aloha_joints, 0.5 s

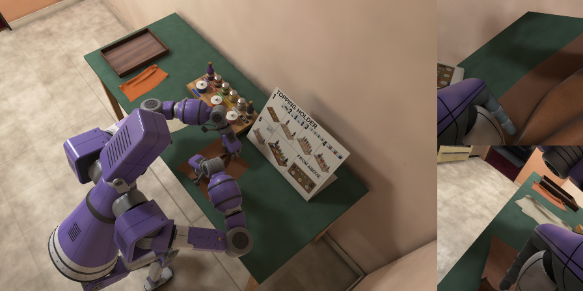R joints 106 46 -72 123 91 -64 -17, 406 -23 43, 0 2 -100, 0 100 2, 0, tips 15 27 124, 19 40 122, 6 45 63, -10 44 55. L joints 113 19 -78 69 103 -65 -48, 589 -36 16, 0 -2 -100, 1 100 -2, 25, tips 15 -11 125, 15 -60 127, 6 -44 74, -10 -40 66. Torso joints 276. Base. Camera 80 -618 1367, 31 42 -85, 79 -62 -1
[1.970, 0.332, -1.361, 1.197, 1.799, -1.136, -0.837, 0.27, 0.015, -0.011, 0.125, 0.015, -0.060, 0.127, 0.006, -0.044, 0.074, -0.010, -0.040, 0.066, 1.844, 0.799, -1.260, 2.154, 1.582, -1.111, -0.299, 0.00, 0.015, 0.027, 0.124, 0.019, 0.040, 0.122, 0.006, 0.045, 0.063, -0.010, 0.044, 0.055, 0.276, 0.000, 0.000, 0.000]

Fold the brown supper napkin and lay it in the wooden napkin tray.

[1.968, 0.333, -1.364, 1.194, 1.796, -1.138, -0.839, 0.12, 0.016, -0.020, 0.124, 0.018, -0.046, 0.123, 0.006, -0.044, 0.074, -0.010, -0.040, 0.065, 1.844, 0.799, -1.260, 2.153, 1.582, -1.111, -0.300, 0.00, 0.016, 0.034, 0.123, 0.019, 0.037, 0.120, 0.006, 0.045, 0.063, -0.010, 0.044, 0.055, 0.276, 0.000, 0.000, 0.000]
